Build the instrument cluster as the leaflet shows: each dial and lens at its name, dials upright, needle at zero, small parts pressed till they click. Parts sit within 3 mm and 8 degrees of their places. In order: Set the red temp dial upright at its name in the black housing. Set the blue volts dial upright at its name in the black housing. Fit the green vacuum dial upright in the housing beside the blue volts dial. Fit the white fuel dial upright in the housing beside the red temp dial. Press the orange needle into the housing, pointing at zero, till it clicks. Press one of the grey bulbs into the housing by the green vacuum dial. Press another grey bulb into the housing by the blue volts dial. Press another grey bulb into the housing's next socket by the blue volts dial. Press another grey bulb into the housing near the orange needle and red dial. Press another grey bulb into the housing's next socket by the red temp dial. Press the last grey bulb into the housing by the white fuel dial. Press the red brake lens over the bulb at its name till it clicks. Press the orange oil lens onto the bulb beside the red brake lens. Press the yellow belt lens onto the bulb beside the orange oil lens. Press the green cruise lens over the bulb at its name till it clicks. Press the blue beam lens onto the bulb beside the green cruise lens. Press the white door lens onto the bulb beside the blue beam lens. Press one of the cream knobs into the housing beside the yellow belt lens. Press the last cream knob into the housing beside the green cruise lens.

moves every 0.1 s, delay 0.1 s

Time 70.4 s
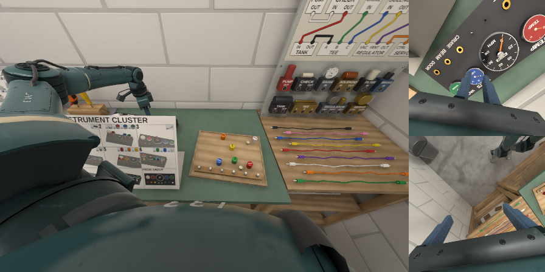C547 R638534230500600500415500552110e607498165 L431616393502600501460500592024e406539325 E531547

L554498480499524500500
L554499479500524500500e511496509
L553500479500524500500e514495509
L552500478500524499500e517497511
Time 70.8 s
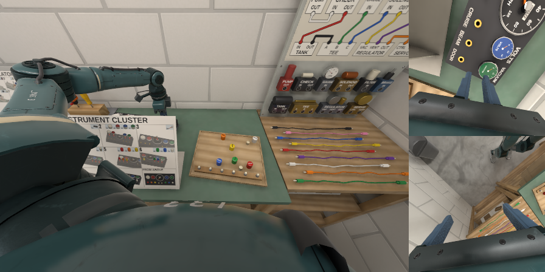C547 R638534230500600500415500552110e607498165 L454615384501600500495500600024e410538328 E531547

L551500476500524499500
L551500475500524500500
L551500475499524500500
L551501474499524500500
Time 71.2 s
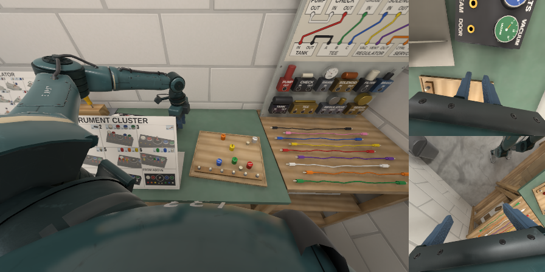C547 R638535230500600500415500552110e607499165 L476615375501600500530499595024e418538332 E531547

L550501473500524500500e530499513
L549502472500524500500e533497512
L549502472500524499500e535499511
L549502471500524499500e537501509
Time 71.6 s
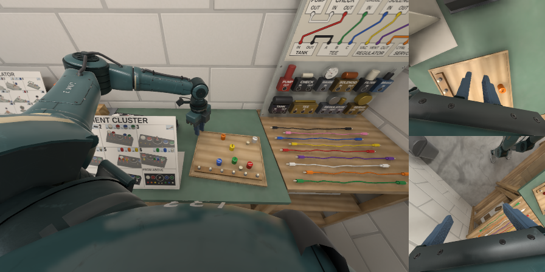C547 R638535230500600500415500552110e607499165 L498615363500600500562500578024e431537338 E531547

L548503470500524500500
L547503470500523500500
L547504469500524500500
L546504468500524500500e544502501
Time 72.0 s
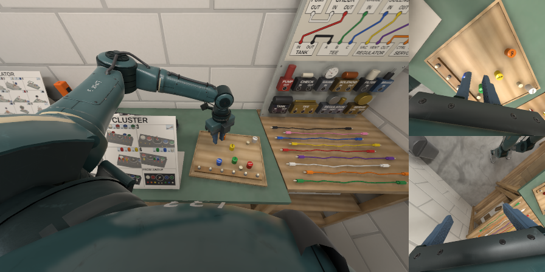C547 R638534230500600500415500552110e607498165 L518616351500600500586500552024e448538341 E531547

L546506466500524500500
L545507467500523500500
L544508466500524499500
L542511466500524499500
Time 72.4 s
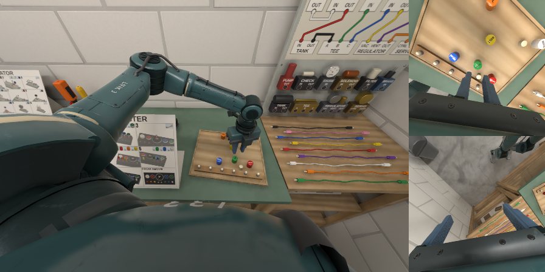C547 R638533230500600500415500552110e606498166 L538617337499600500598501519024e467539340 E531547

L537514468500521500500e541510486
L530517473500519500500e534510486
L519520481500515499500e523511489
L509517490500510499500
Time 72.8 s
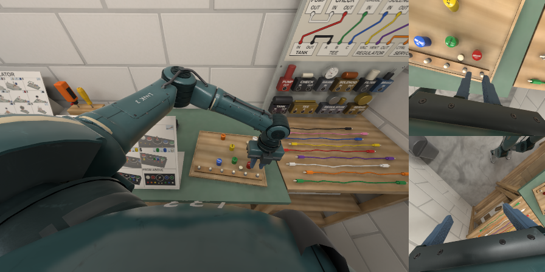C547 R638535230500600500415500552110e607499165 L554625323499600500599501486024e484546335 E531547

L504507497
hold
L500500500
hold
L500505500
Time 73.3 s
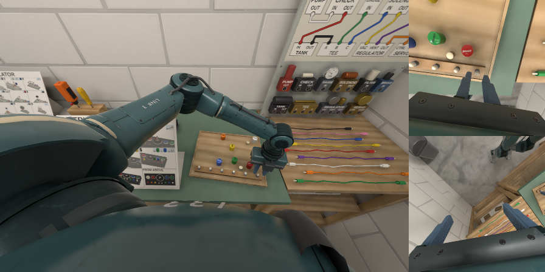C547 R638535230500600500415500552110e607499165 L557629321500600500597500478024e487548333 E531547

L500512500
L500516500
L500514500
L500510500
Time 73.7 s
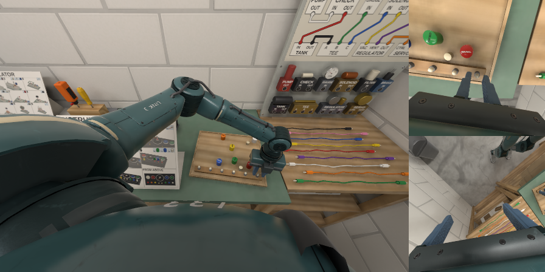C547 R638535230500600500415500552110e607499165 L557633321500600500598500478024e488551333 E531547

hold
L500501500
L500500500500500500475
hold
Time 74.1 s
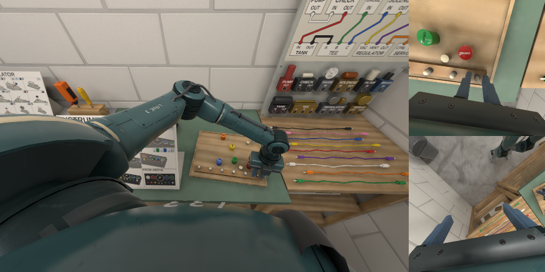C547 R638535230500600500415500552110e607499165 L557636321500600500598500478024e488552332 E531547

hold
hold
hold
hold
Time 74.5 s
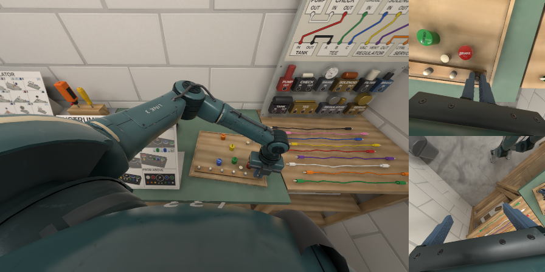C547 R638535230500600500415500552110e607499165 L557636321500600500598500478010e488552332 E531547

L500498500
L500488500
L499476502
L494470507
L487470514
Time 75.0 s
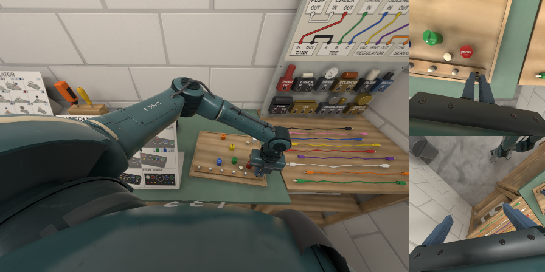C547 R638535230500600500415500552110e607499165 L556631321500600500598500478010e487550333 E531547

L476474523e473480513
L467479530e464483514
L461485534e461488512
L458489534e458490510
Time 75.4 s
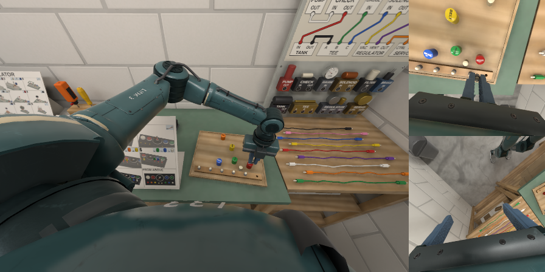C547 R638535230500600500415500552110e607499165 L547619330500600500598500478010e476542338 E531547

L457492532e458492507
L455494531e456494505
L454494531
L453497529
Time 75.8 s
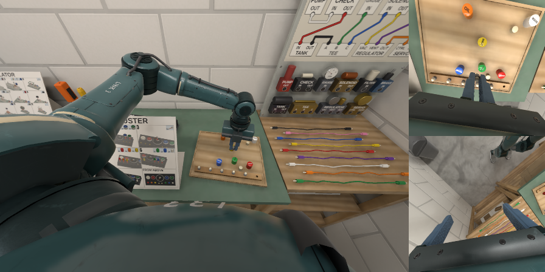C547 R638535230500600500415500552110e607499165 L529615344500600500598500478010e457538341 E531547

L453497527
L452498526
L451499524e460496491
L450499523e461496489
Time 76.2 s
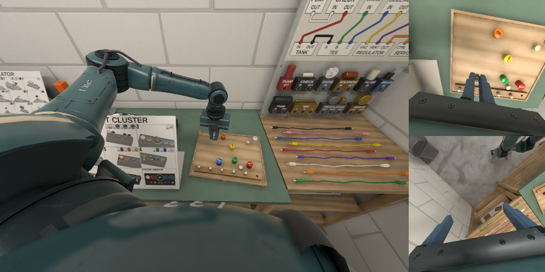C547 R638534230500600500415500552110e607498165 L508614355500600500598500478010e438537340 E531547

L449501522e462497487
L449502520
L449502518
L448504516
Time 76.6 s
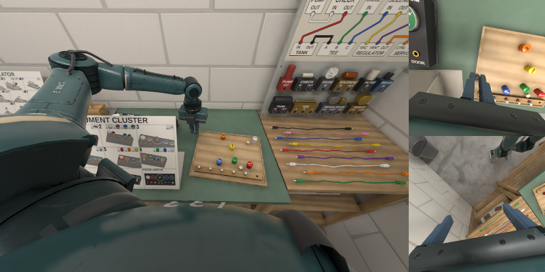C547 R638535230500600500415500552110e607499165 L487614365501600500597499478010e422536334 E531547

L447505515
L448506514
L451509511
L456511508
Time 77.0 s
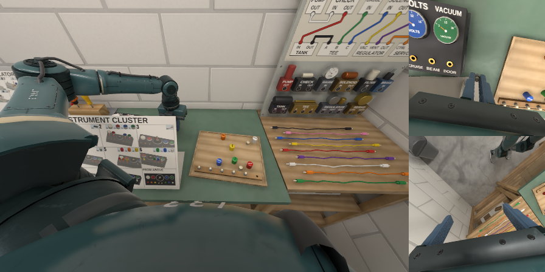C547 R638535230500600500415500552110e607499165 L465616371501600500597499478010e409538327 E531547

L466514505
L477515503
L489510501
hold
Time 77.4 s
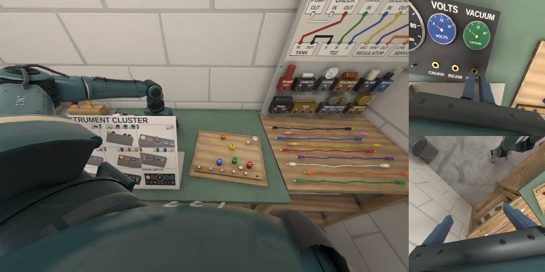C547 R638535230500600500415500552110e607499165 L450622373501600500597499478010e403540322 E531547

L500500500
hold
L500501500
L500503500
L501505500
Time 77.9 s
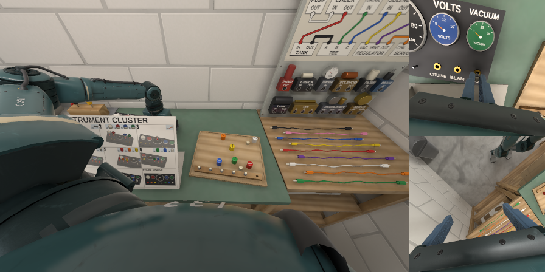C547 R638535230500600500415500552110e607499165 L449623374500600500598500478010e402540322 E531547

L501507500
L500508500e503499503
L500506500
L500502500
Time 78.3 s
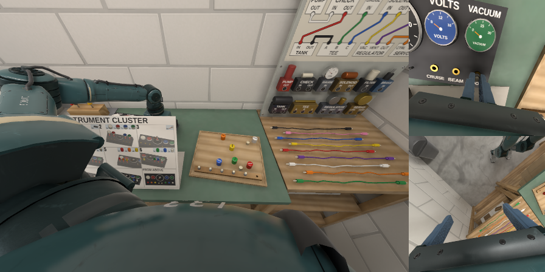C547 R638535230500600500415500552110e607499165 L449626374500600500597500478010e403540322 E531547

hold
hold
L500503500
L500507500
L500509500
